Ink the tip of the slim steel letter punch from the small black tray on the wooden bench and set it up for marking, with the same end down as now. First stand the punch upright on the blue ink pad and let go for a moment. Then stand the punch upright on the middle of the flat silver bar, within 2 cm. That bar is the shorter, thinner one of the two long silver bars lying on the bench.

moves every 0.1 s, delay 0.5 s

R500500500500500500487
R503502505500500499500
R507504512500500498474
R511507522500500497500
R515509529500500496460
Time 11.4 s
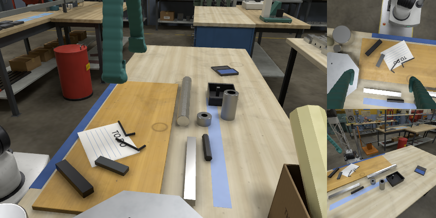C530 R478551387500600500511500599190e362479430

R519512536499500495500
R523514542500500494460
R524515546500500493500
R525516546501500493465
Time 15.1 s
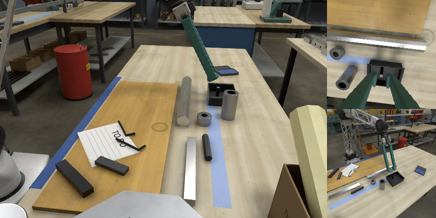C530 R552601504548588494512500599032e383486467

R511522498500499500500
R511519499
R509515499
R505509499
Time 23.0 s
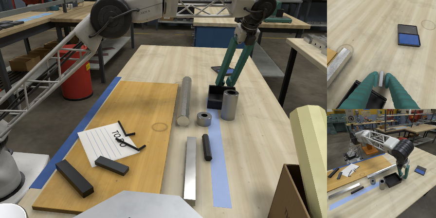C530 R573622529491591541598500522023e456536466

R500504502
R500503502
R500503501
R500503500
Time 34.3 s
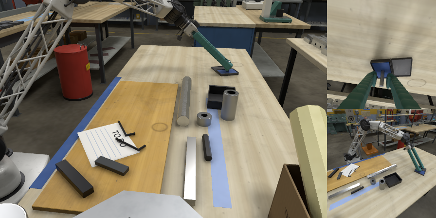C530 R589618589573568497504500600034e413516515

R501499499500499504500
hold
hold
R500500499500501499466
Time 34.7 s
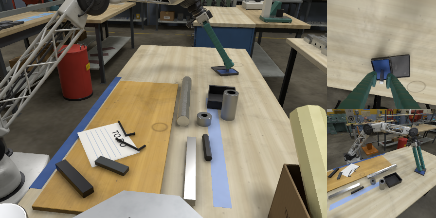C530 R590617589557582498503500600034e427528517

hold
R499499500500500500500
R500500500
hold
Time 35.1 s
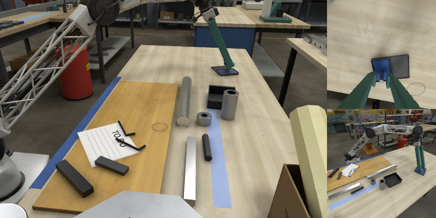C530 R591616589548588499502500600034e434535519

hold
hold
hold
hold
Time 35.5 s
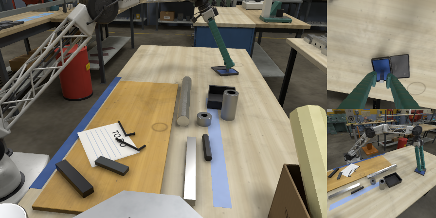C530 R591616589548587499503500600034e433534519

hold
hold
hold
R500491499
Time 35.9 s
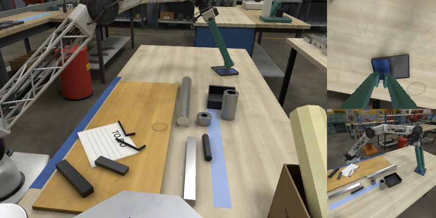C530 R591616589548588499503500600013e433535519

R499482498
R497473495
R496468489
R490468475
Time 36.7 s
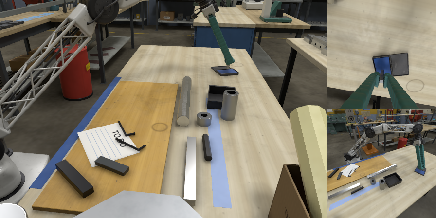C530 R590610588548588499503500600012e433534518

R478498448
R478499448
R478500449
R478499449
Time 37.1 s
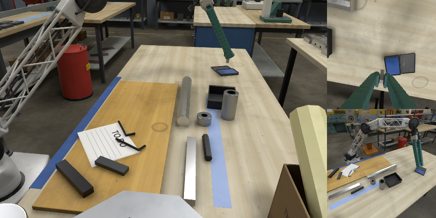C530 R585599574549587499502499600012e424520507

R478498449
R478499448
R478499448
R478499448
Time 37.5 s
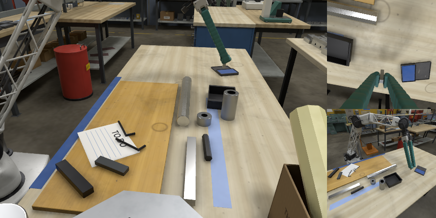C530 R575599552550587500502499600012e410504491

R478499449
R479500449
R480499448
R479499448
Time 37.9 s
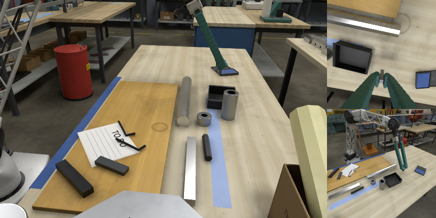C530 R567599533549587500502499600012e397494478

R480499448
R480500448
R481500448
R482499448
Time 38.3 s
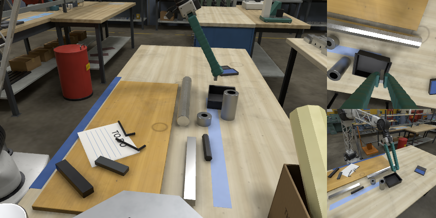C530 R558599511549587500502499600012e385487466

R482499447
R482499447
R483499447
R484500447
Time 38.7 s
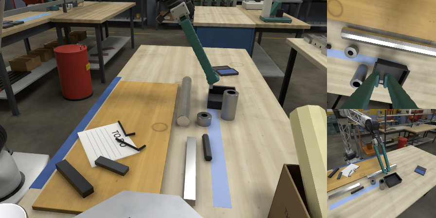C530 R548599486549587500502499600012e374482457

R484500447
R484500446
R485500446
R485499446
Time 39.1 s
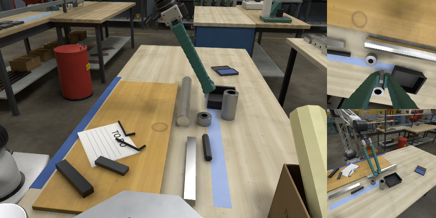C530 R540599464549587501502498600012e364479449

R486499447
R486500446
R486501446
R486502446
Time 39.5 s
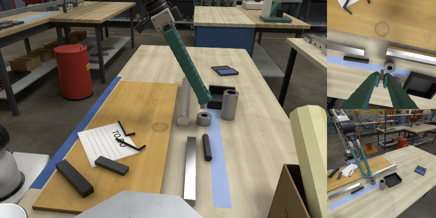C530 R534599441549587501502498600012e357478444

R486505448
R488512454
R490519461
R493524474
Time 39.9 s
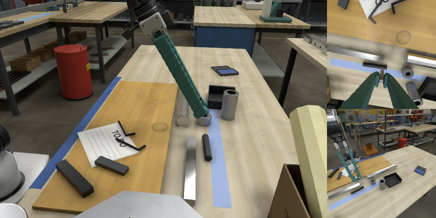C530 R527599419549587501502498600012e353477439

R496524486
R498519494
R499511498
R500504500
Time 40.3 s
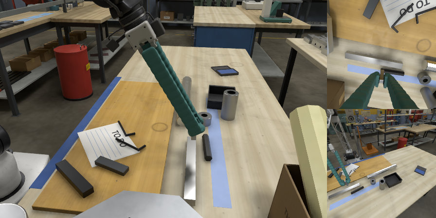C530 R522601397549587501502498600012e352477435

R500501500
hold
hold
R500500500
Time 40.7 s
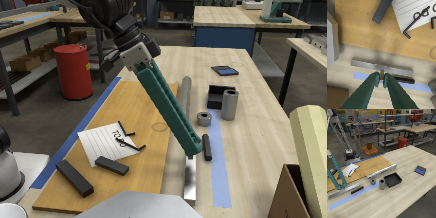C530 R520611389549587499503499600012e354478433

R501501500
R501502500
R501503500
R500503500
R500503500
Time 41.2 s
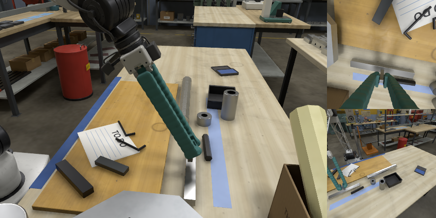C530 R520612389548588499503500600012e355478433

R500503500
R500503499
R500503500
R500503500
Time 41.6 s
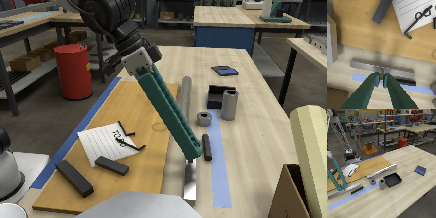C530 R520613389548588499503500600012e355478433

R500505500
R500500500
hold
hold
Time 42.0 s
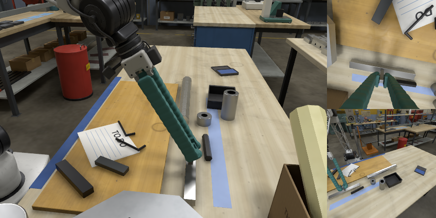C530 R520614389548588499503500600012e356478432

hold
hold
hold
R500500500500500500531
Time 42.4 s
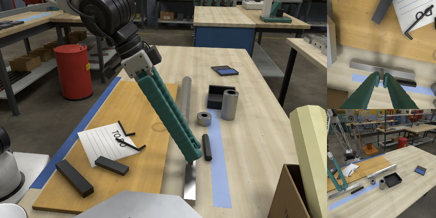C530 R520614389548588499503500600012e356478432

hold
hold
hold
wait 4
R498497500
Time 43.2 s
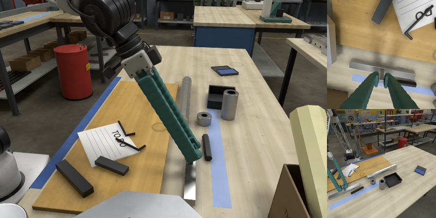C530 R520614389548588499503500600021e356478432

R496491500
R492482500
R488475500
R482468501
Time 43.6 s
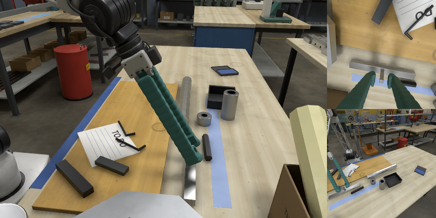C530 R520614389548588499503500600044e356478432

R477464501
R474464501
R475471501
R480479500
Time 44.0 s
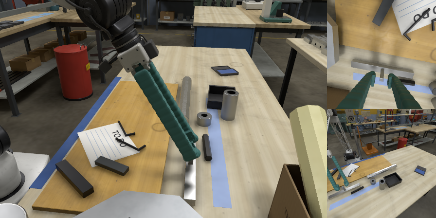C530 R518609389548587499503500600044e353477433

R486486500
R492492500
hold
hold
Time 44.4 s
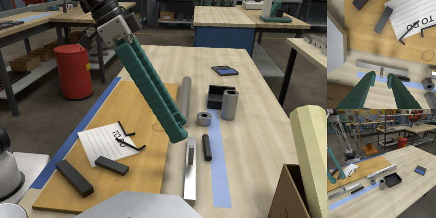C530 R508595389549587499503500600044e341476437

hold
hold
hold
hold
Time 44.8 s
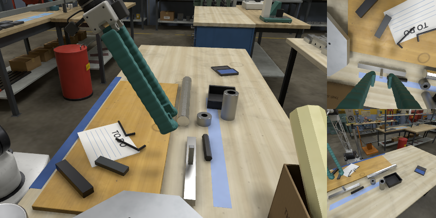C530 R502589389549587499503500600044e334475440

hold
hold
hold
hold
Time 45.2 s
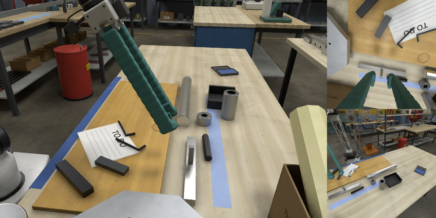C530 R503589389548588499503500600044e335475440

hold
hold
hold
hold
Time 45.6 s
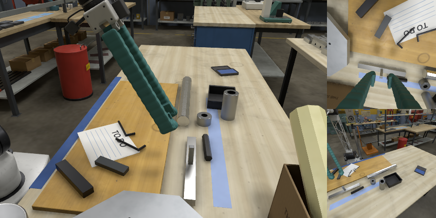C530 R503589389548588499503500600044e335475440

hold
hold
hold
hold
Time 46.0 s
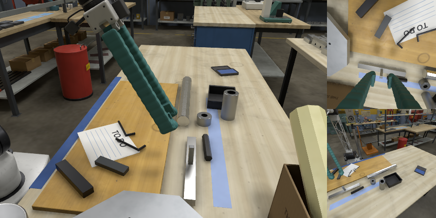C530 R503589389548588499503500600044e335475440

done
